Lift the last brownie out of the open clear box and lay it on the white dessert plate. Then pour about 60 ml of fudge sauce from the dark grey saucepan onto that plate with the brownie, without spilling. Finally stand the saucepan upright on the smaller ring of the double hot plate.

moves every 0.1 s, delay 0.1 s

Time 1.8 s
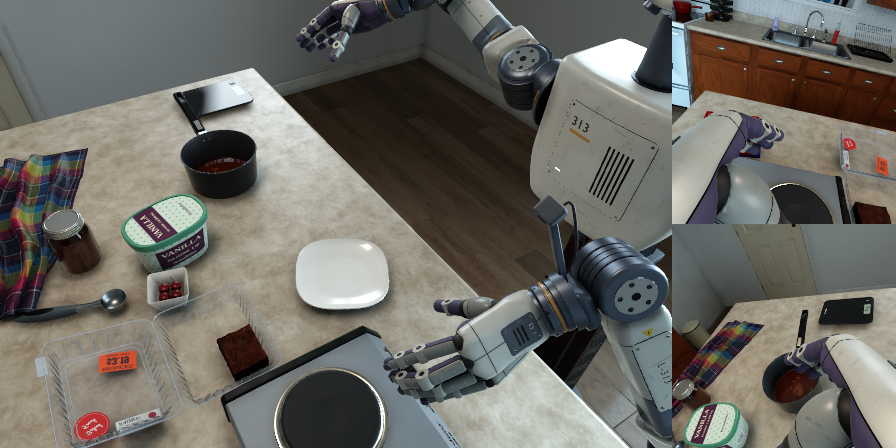C544 R489603478434558452446508584096t515488623i521606624m504606625r487607622l472604602e566600552 L523628333434565539558510580096t515512623i521394624m504394625r487393622l472396602e616666313

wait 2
R497501498500498500500
R493501495501496499500
R489502491502494498500
R484503487503491497500e477514494
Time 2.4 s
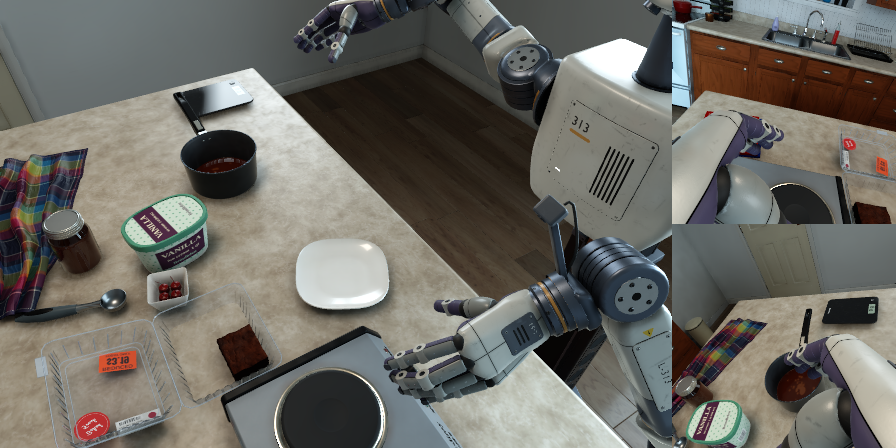C544 R488603477436559450443508582096t515488623i521606624m504606625r487607622l472604602e565600552 L523628333434564539558510580096t515512623i521394624m504394625r487393622l472396602e616666313

R479505483503488497500
R474506479504485497500
R471508476505484498500
R469511471506481498500
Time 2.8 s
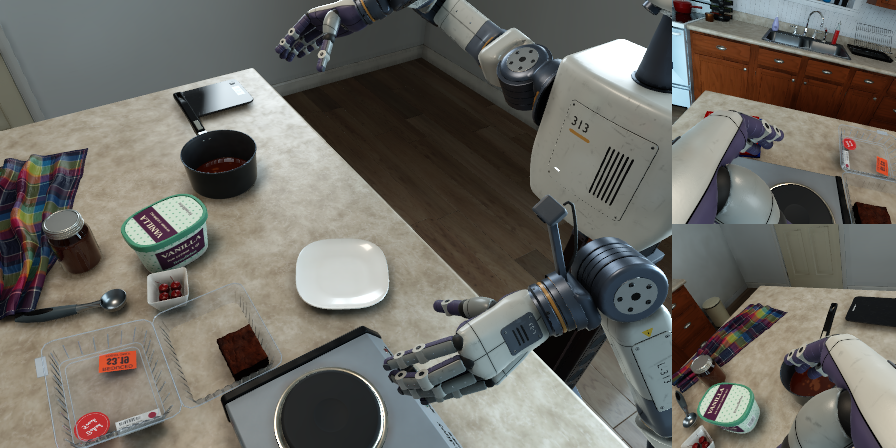C544 R480605470448564443431507572096t515488623i521606624m504606625r487607622l472604602e556606549 L523628333434565539558510581096t515512623i521394624m504394625r487393622l472396602e616666313

R466515467506480498500
R464519464506478498500
R463524461507477499500
R464529457507476500500
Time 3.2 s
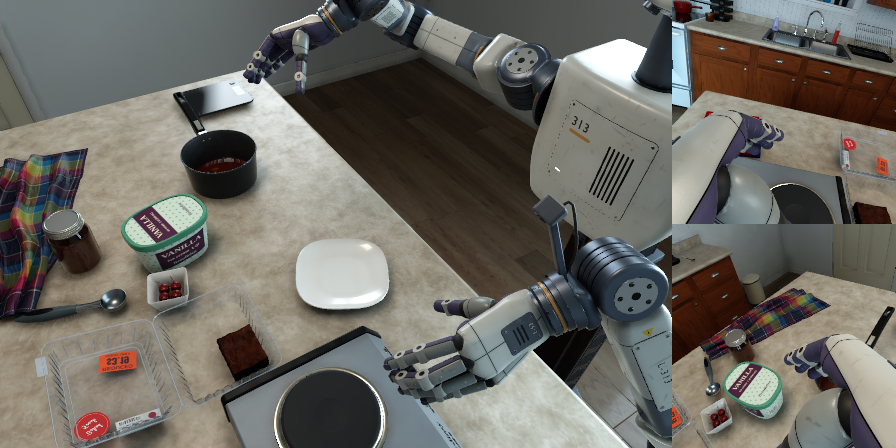C544 R468612457467570437414504550096t515488623i521606624m504606625r487607622l472604602e541617541 L523628333434565539558510581096t515512623i521394624m504394625r487393622l472396602e616666313

R465533453508476501500
R467538449508475502500e468536457
R470543445508475503500e471539452
R474549442508475504500e476540450
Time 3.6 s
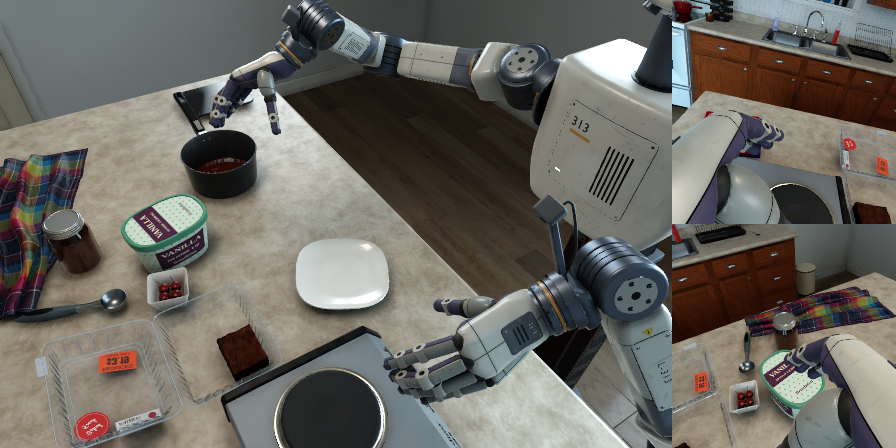C544 R455625439487577437402500520096t515488623i521606624m504606625r487607622l472604602e527630526 L523628333434565539558510581096t515512623i521394624m504394625r487393622l472396602e616666313

R480552440508476504500e481538448
R486554439508476505500e485535447
R492554438507476505500e490534446
R497553439506478506500e494531448
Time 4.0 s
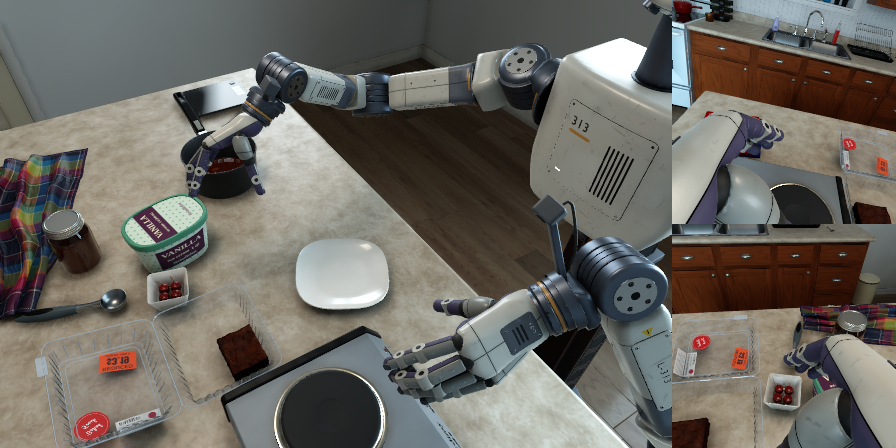C544 R448645416503583444401494487096t515488623i521606624m504606625r487607622l472604602e519645506 L523628333434565539558510581096t515512623i521394624m504394625r487393622l472396602e616666313

R502552440506479506500e498529449
R507550444506481506500e502526453
R511546447505482506500e504522456
R513541453504484506500e505518461
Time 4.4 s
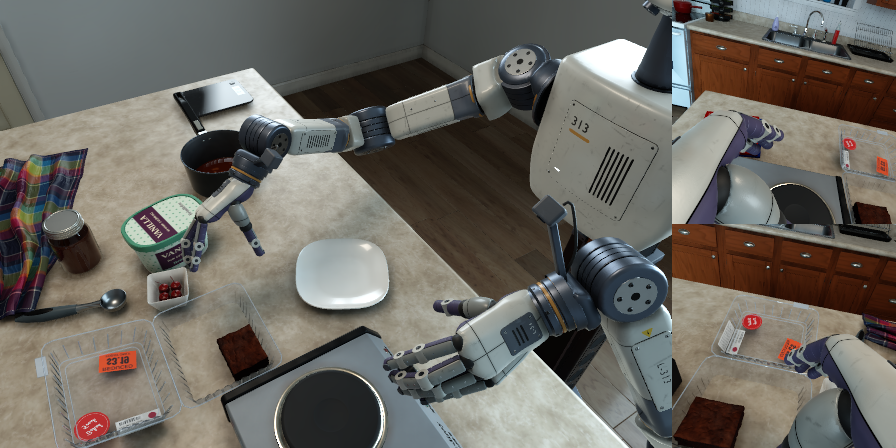C544 R450665394511587453409490459096t515488623i521606624m504606625r487607622l472604602e517656487 L523628333434565539558510581096t515512623i521394624m504394625r487393622l472396602e616666313

R514535459504486505500e506515466
R513530466503488504500e506512471
R512523472502491504500e506510477
R509517480502493503500e505507484
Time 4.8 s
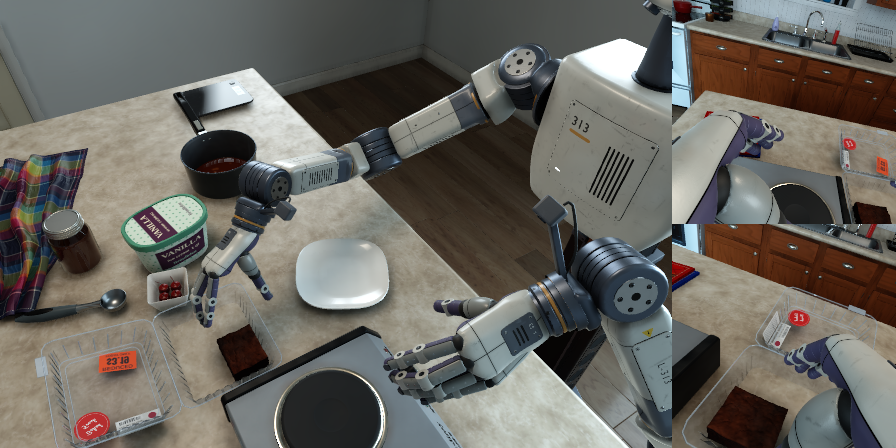C544 R455678379514590459419487443096t515488623i521606624m504606625r487607622l472604602e519662473 L523628333434565539558510581096t515512623i521394624m504394625r487393622l472396602e616666313

R506510488501496502500
R503504494
hold
R500500500500500500500
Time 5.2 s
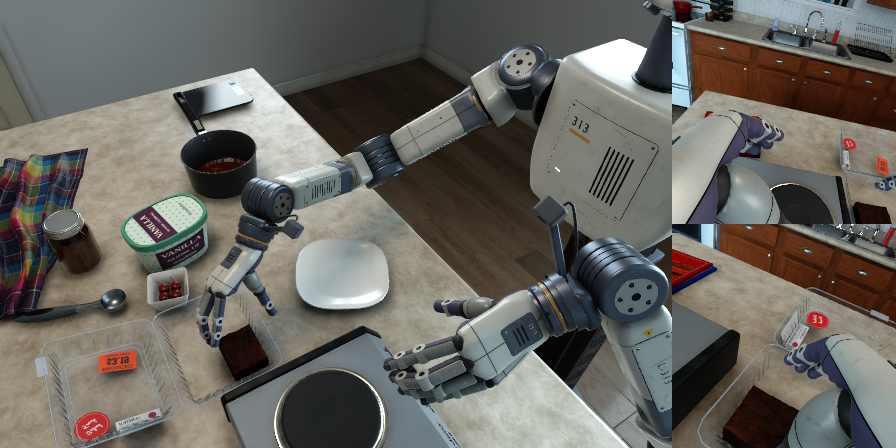C544 R457682375514591461422486439096t515488623i521606624m504606625r487607622l472604602e521664469 L523628333434565539558510581096t515512623i521394624m504394625r487393622l472396602e616666313

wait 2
R499501499t500509501i500491501m500491500r500491500l500493504
R498502498t500512501i500488501m500488500r500488500l500491505
R498504496t500507501i500494501m500489500r500489500
R498504496t500504500i500496500m500495500r500495500
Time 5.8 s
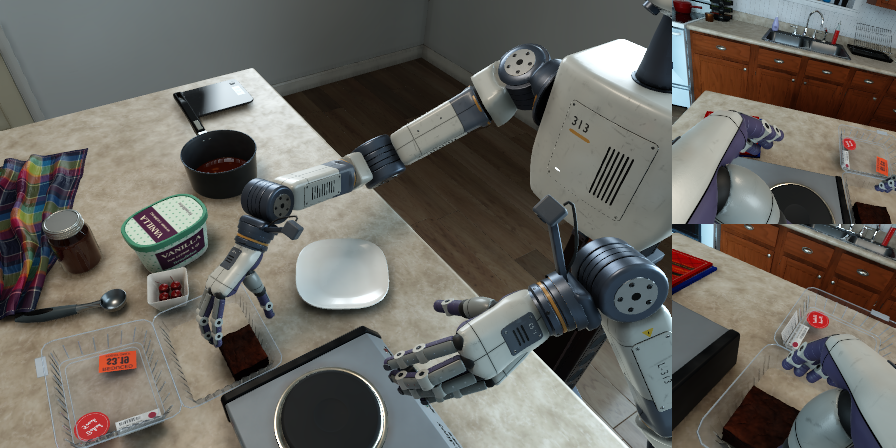C544 R456682374514591461422486439087t515496624i521597626m504599625r488599622l472599605e521664468 L523628333434564539558510580096t515512623i521394624m504394625r487393622l472396602e616666313

R498504496t500504500m500499500
R498504496t500511501i500494500m500499500
R498505496500499500500t500504500i500499500m500498500
R498505496t500498500i500501500m500499500
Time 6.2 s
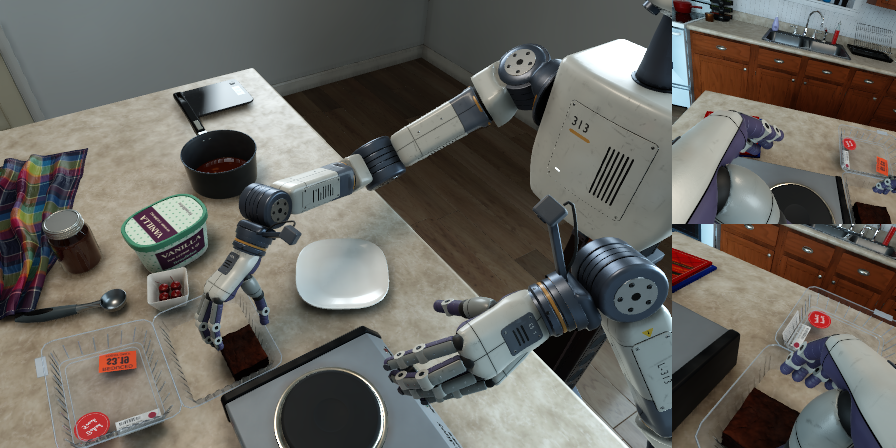C544 R456684373514591461422486439075t515503625i521592626m504594625r488594622l472595607e521664466 L523628333434564539558510580096t515512623i521394624m504394625r487393622l472396602e616666313

R497504497
R498504497m500501500
R498505496
R498507496
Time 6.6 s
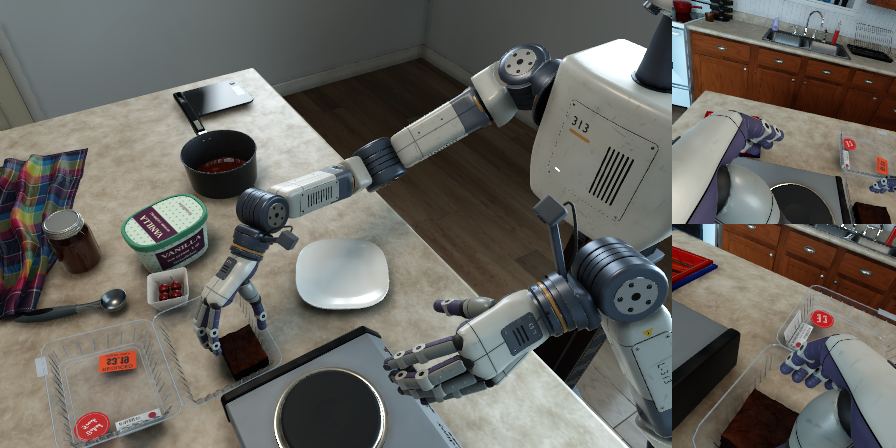C544 R455685372515591461423486438077t515501625i521593626m504593625r488594622l472595607e521663465 L523628333434565539558510580096t515512623i521394624m504394625r487393622l472396602e616666313

R498510497
R499513498
R499516499
R500517500
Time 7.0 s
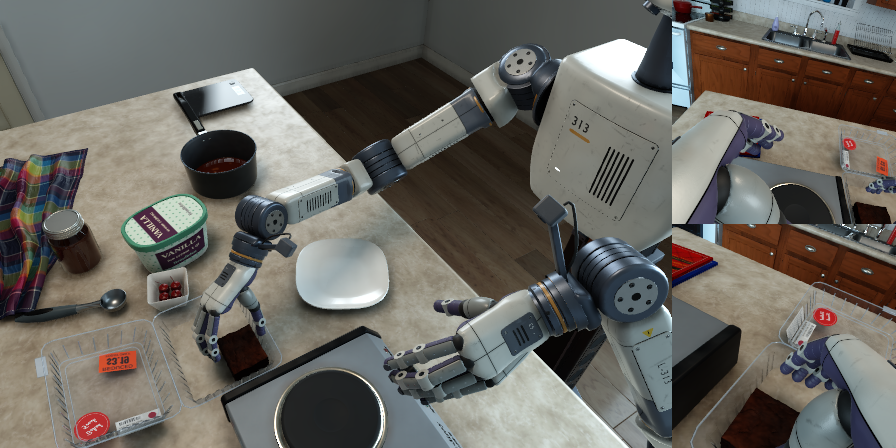C544 R454689370515591461423486438077t515501625i521593626m504593625r488594622l472595607e521664463 L523628333434564539558510581096t515512623i521394624m504394625r487393622l472396602e616666313

R500516501
R501516501
R502514501
R502513501t499498500
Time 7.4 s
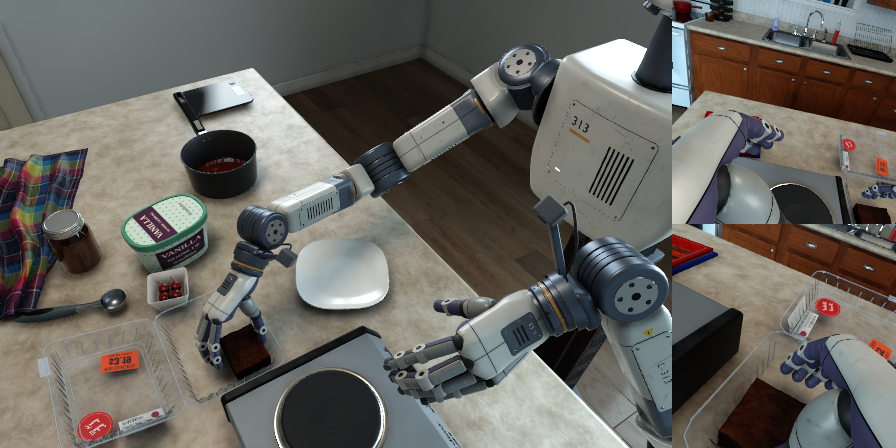C544 R454695370515591461423486438077t515502625i521593626m504593625r488594622l472595607e522666463 L523628333434564539558510580096t515512623i521394624m504394625r487393622l472396602e616666313

R501509501t499498499
hold
Rt498498499
Rt498498500
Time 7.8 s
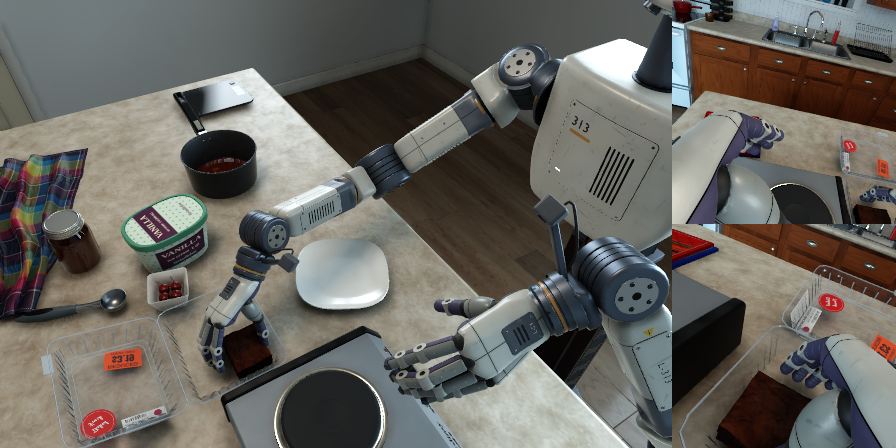C544 R454698371515591461423486438077t516501624i521593626m504593625r488594622l472595607e523667463 L523628333434564539558510580096t515512623i521394624m504394625r487393622l472396602e616666313

Rt498498500
hold
hold
Rt498499500
Rt499501500i500489500m500486500r500486500l498496501
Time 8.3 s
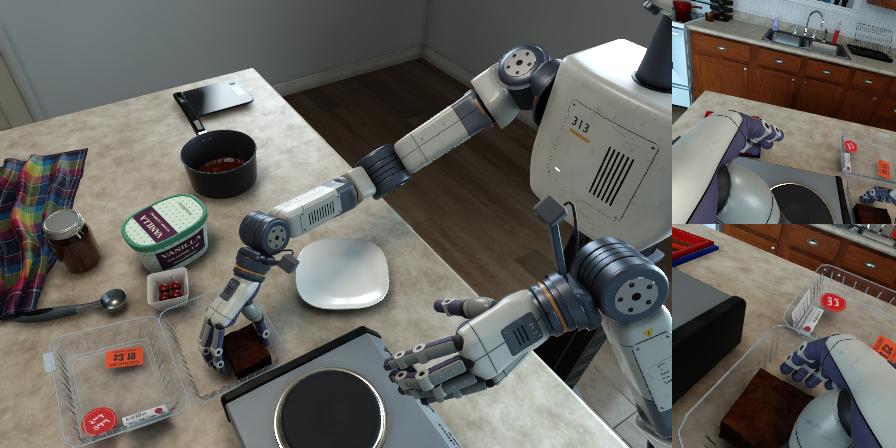C544 R455698371515591462423486438079t515499624i521593626m504593625r488594622l472595607e523667463 L523628333434564539558510580096t515512623i521394624m504394625r487393622l472396602e616666313

Rt501506500r500484500l497493503
Rt503517499i500490500m500487500r500485500l498492502
Rt502511500m500494500r500492500l500493502
Rt500504500l500496501
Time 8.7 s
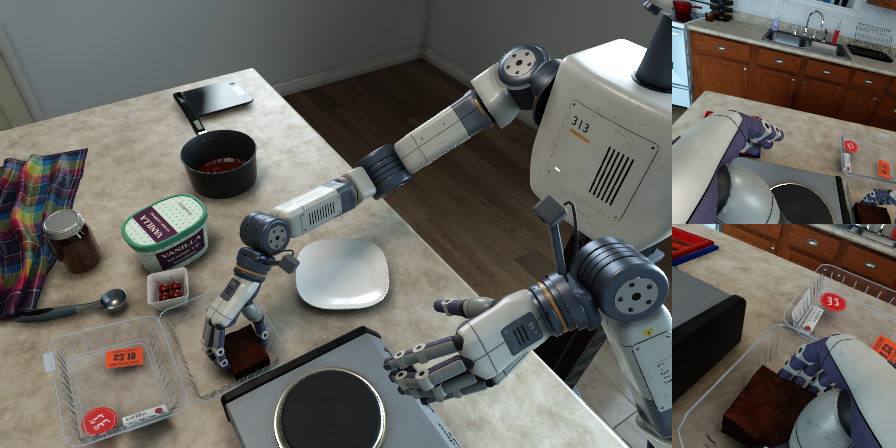C544 R455698371515591461423486438057t516508624i521582626m504579626r488577622l469587610e523667463 L523628333434564539558510580096t515512623i521394624m504394625r487393622l472396602e616666313

Rt499499501l501495500
Rt499499500l501497500
Rl501497500
Rl501495500
Rl501496500
Rl501496500
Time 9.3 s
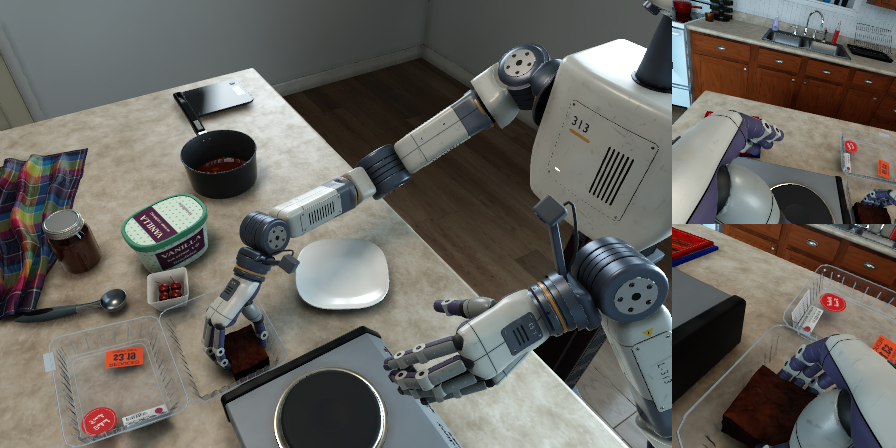C544 R454698371515591461423486438058t515507624i521581626m504578626r488575622l471579610e523667463 L523628333434564539558510580096t515512623i521394624m504394625r487393622l472396602e616666313

Rl501497499
Rl501497499
R500499500l501498499
R500494500
R499487500
R499478501
R499472503
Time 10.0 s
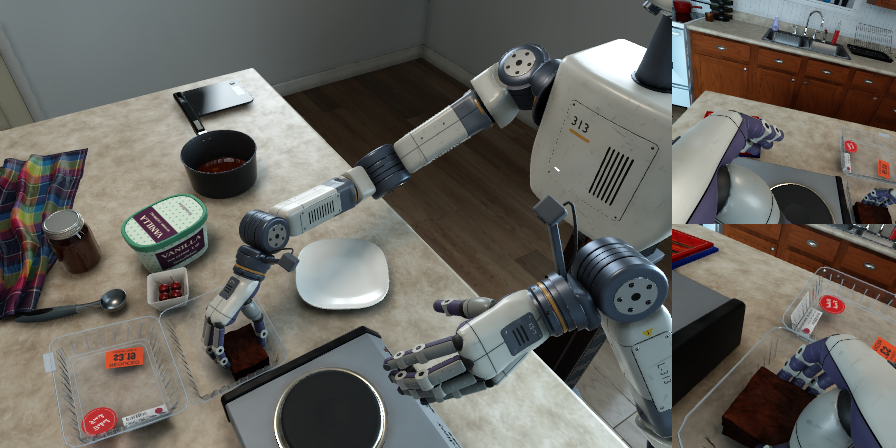C544 R454696371515591461423486438058t515507624i521581626m504578626r488575622l473574609e523666463 L523628333434565539558510580096t515512623i521394624m504394625r487393622l472396602e616666313

R500467505
R501466507
R501471506
R501480505
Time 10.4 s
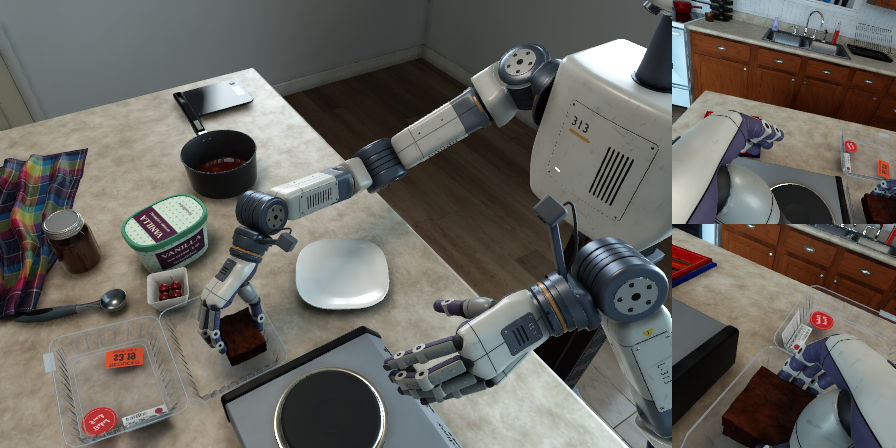C544 R454685372514591461423486438058t515507624i521581626m504578626r488575622l473574609e521663465 L523628333434564539558510580096t515512623i521394624m504394625r487393622l472396602e616666313

R501489502
hold
hold
hold
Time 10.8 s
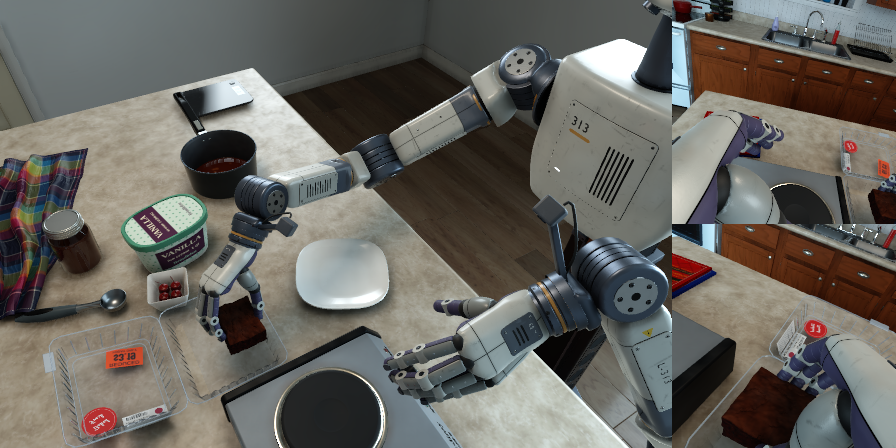C544 R455679373514591461423486438058t515507624i521581626m504578626r488575622l473574609e520662466 L523628333434564539558510580096t515512623i521394624m504394625r487393622l472396602e616666313

R505500505500499500500
R511500511500497500500
R519500521500495500500
R527500528500493500500
R533500535500491500500
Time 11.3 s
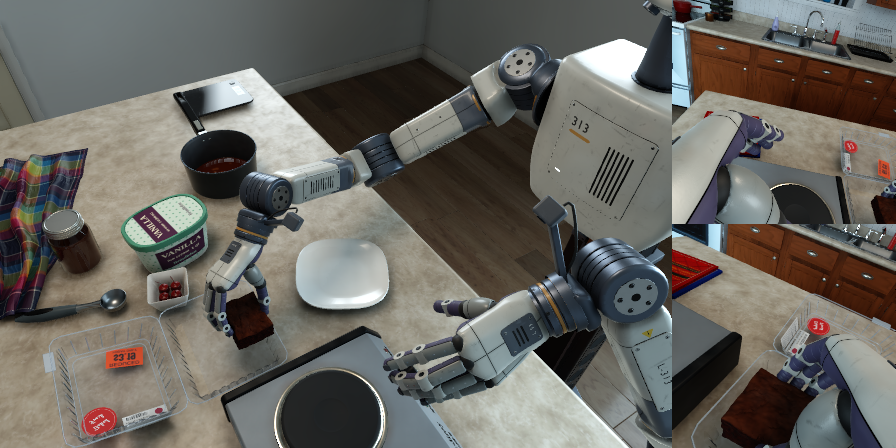C544 R458680377516591462425486435058t515507624i521581626m504578626r488575622l473574609e521664470 L523628333434564539558510580096t515512623i521394624m504394625r487393622l472396602e616666313

R538501539500490499500
R540501541500489499500
R541501541500489499500
R541500541500489500500
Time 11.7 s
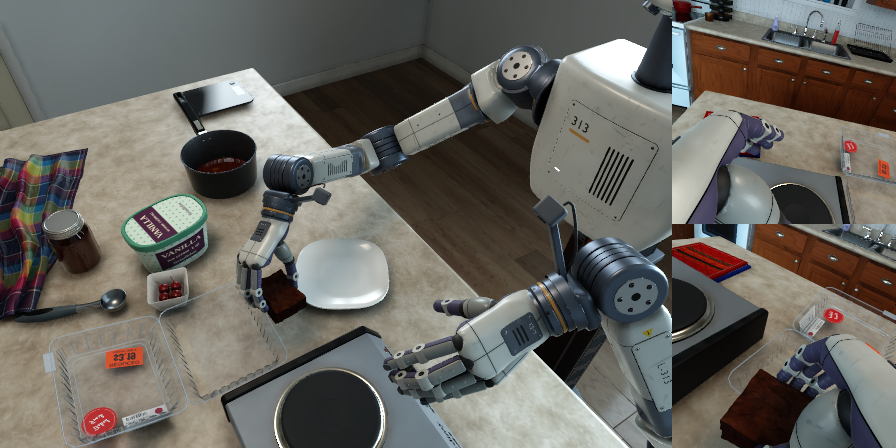C544 R472680391520591464433486427058t515507624i521581626m504578626r488575622l473574609e526669487 L523628333434564539559510580096t515512623i521394624m504394625r487393622l472396602e616666313

R540501541500489500500
R540501541500489499500
R540502541501489499500
R539505540501490499500
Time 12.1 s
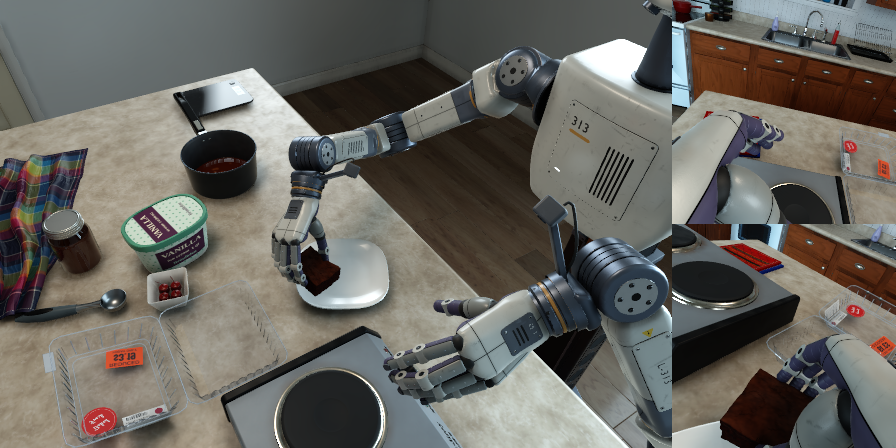C544 R488680407524591467444485418058t515507624i521581626m504578626r488575622l473574609e533669505 L523628333434564539559510580096t515512623i521394624m504394625r487393622l472396602e616666313

R536511537500491499500
R526522527500493499500
R516532518
R506533509
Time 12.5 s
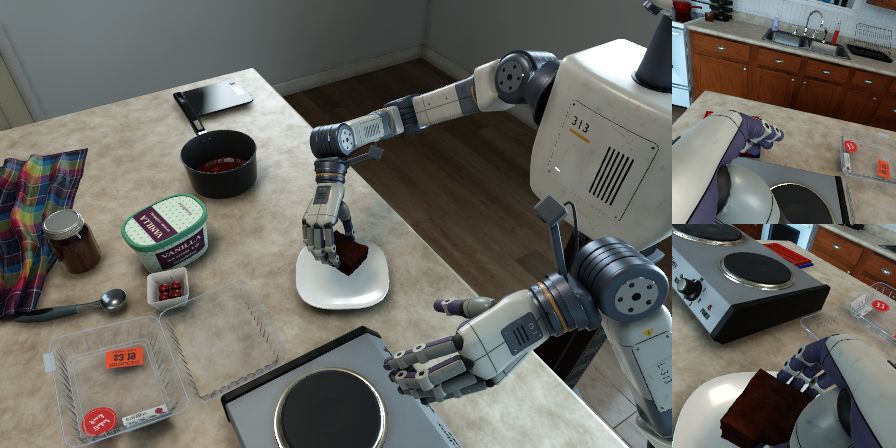C544 R502684420529591470454486412058t515507624i521581626m504578626r488575622l473574609e543667521 L523628333434564539559510580096t515512623i521394624m504394625r487393622l472396602e616666313

R502529504
R501520501
R501515500
R500508500
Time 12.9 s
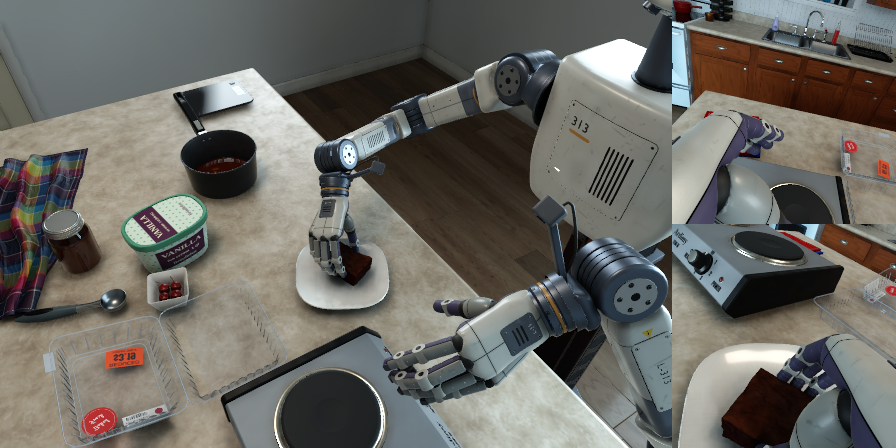C544 R503695423529591471455487412058t515507624i521581626m504578626r488575622l473574609e548669523 L523628333434565539558510580096t515512623i521394624m504394625r487393622l472396602e616666313

hold
hold
hold
Rt500499500i500507499m500511499r500513500l500511501
Rt500489500i500515500m500523499r500521500l499523497
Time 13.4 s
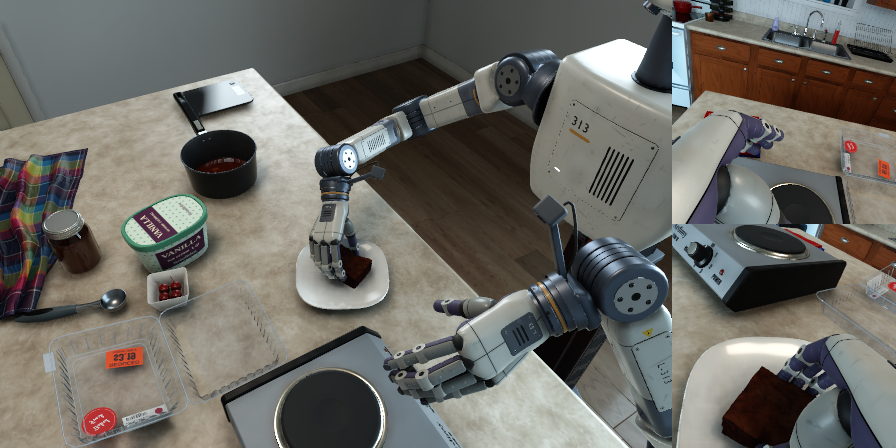C544 R503698423529591471455487412058t515507624i521581626m504578626r488575622l473574609e548670522 L523628333434564539558510580096t515512623i521394624m504394625r487393622l472396602e616666313

Rt500488500i500514500m500520499r500519499
Rt500492500m500509500r500510499
Rt500499500m500499500
hold
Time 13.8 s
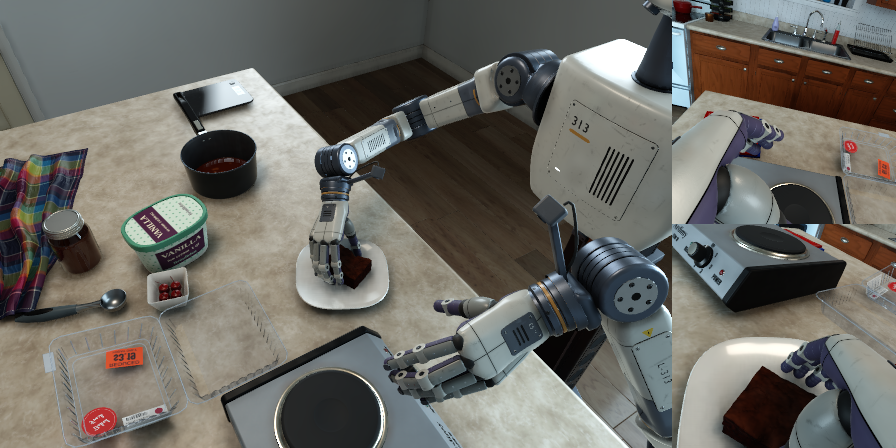C544 R503697423529591471455487412087t515496624i521596626m504599625r487596621l472596606e548670522 L523628333434564539558510580096t515512623i521394624m504394625r487393622l472396602e616666313

Rm500499500
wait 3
R499492501
R499483502
R497470504
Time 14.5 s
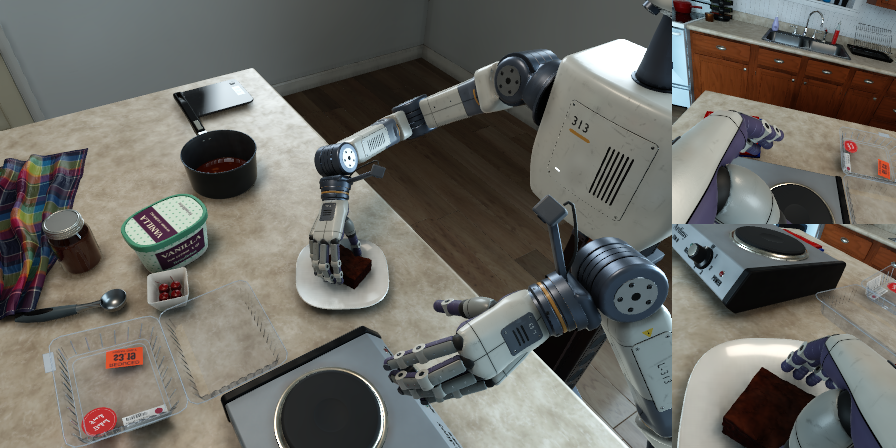C544 R503696423529591471455487412085t515497624i521596626m504596625r487597621l472597606e548670523 L523628333434564539558510580096t515512623i521394624m504394625r487393622l472396602e616666313

R496462505
R492452505
R487449506
R479447510500501501500
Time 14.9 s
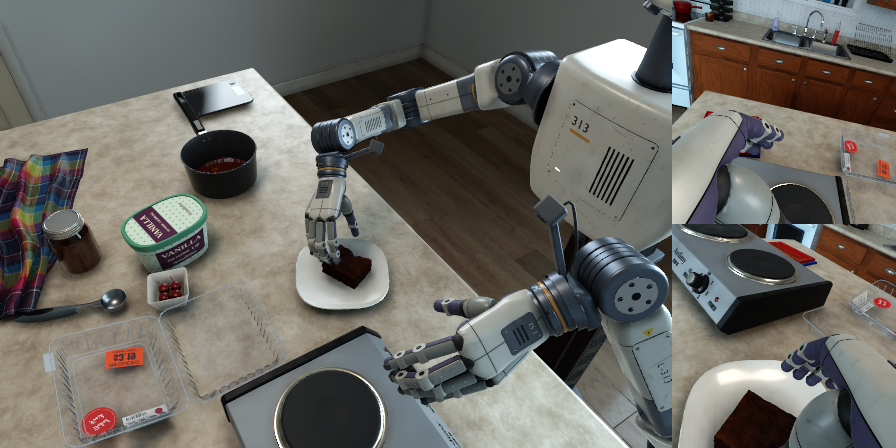C544 R501681425529591471455487412085t515497624i521596626m504596625r487597621l472597606e544664524 L523628333434564539558510580096t515512623i521394624m504394625r487393622l472396602e616666313

R472451516500503502500
R466460526501506505500
R462472535502509508500
R460482541502511510500
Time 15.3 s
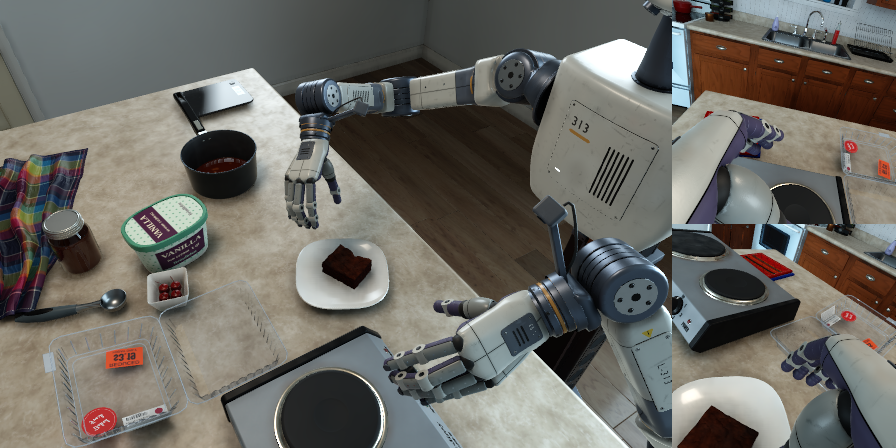C544 R490663432523593471451485414085t515497624i521596626m504596625r487597621l472597606e537656525 L523628333434564539558510581096t515512623i521394624m504394625r487393622l472396602e616666313

R460487543502512510500
R460490544502512510500
R459491545503512511500
R460492545503512511500
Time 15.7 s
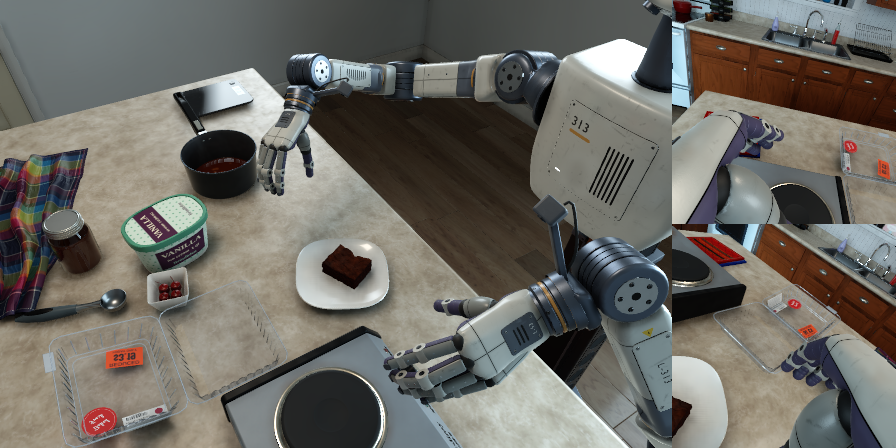C544 R474658449506595471440480422085t515497624i521596626m504596625r487597621l472597606e540649532 L523628333434564539558510580096t515512623i521394624m504394625r487393622l472396602e616666313

R461492546502512510500
R462494548502512510500
R463495549502511510500
R465497550503510509500
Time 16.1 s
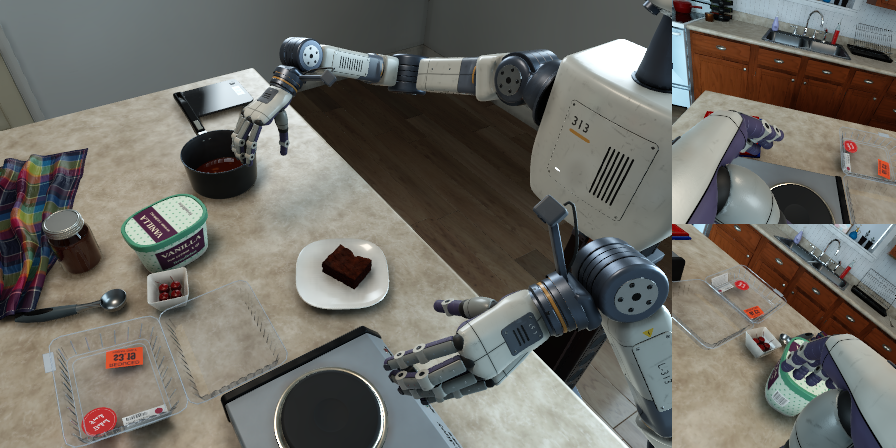C544 R459656467489596474432473432085t515497624i521596626m504596625r487597621l472597606e543647535 L523628333434564539558510580096t515512623i521394624m504394625r487393622l472396602e616666313

R466497550502510508500
R468499551502510508500
R468500552502509508500
R469501552502509508500
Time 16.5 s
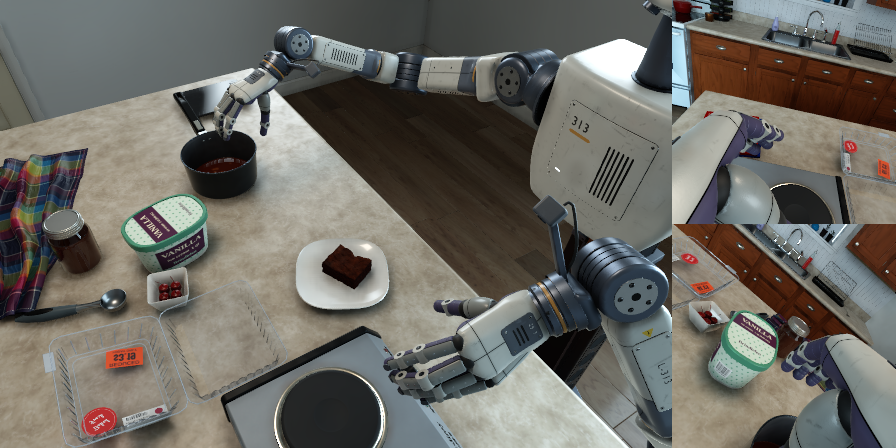C544 R445654486476595478427467440085t515497624i521596626m504596625r487597621l472597606e545647537 L523628333434564539558510580096t515512623i521394624m504394625r487393622l472396602e616666313

R468501552502508508500
R471502548502507506500
R474503543501505504500
R480503532501503502500
